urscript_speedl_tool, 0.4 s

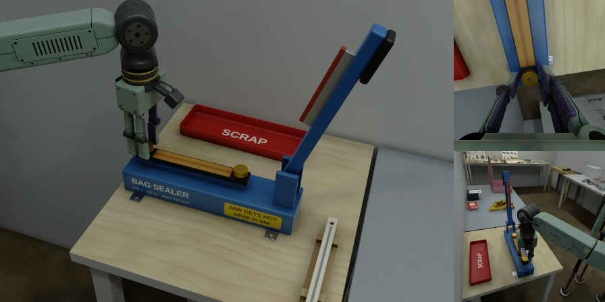R -139 630 795, 0 100 0, -49 0 -87, 36. Base. Camera 736, 2 63 77, 100 -3 0

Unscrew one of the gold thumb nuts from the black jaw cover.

speedl(in_tool([-0.002, 0.000, 0.002, 0.00, 0.00, 2.05]), a=5)
rq_move(179)
set_base([0.000, 0.000, 0.000])
